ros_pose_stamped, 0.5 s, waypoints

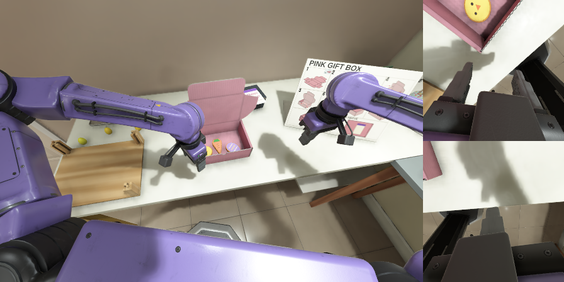R 459 -271 171, 1 1 -100, 38 -92 -1, 0. L 359 98 130, 2 -1 -100, -68 -74 -1, 68. Base. Head 7 56. Camera 120 7 618, 55 7 -83, 12 -99 0
right_pose: {position: {x: 0.4589, y: -0.2706, z: 0.1709}, orientation: {x: -0.981, y: -0.195, z: -0.006, w: 0.004}}
right_gripper: {position: 0.0000}
left_pose: {position: {x: 0.3587, y: 0.0983, z: 0.1295}, orientation: {x: 0.932, y: -0.363, z: 0.012, w: 0.000}}
left_gripper: {position: 0.0681}
base: {forward: 0.0000, left: 0.0000, turn_left: 0.000}
head: {pan: 0.125, tilt: 0.984}

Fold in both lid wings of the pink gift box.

right_pose: {position: {x: 0.5048, y: -0.2416, z: 0.1747}, orientation: {x: -0.932, y: -0.353, z: -0.083, w: 0.026}}
left_pose: {position: {x: 0.4175, y: 0.1904, z: 0.1303}, orientation: {x: 0.871, y: -0.470, z: 0.146, w: -0.001}}
base: {forward: 0.0003, left: 0.0000, turn_left: 0.001}
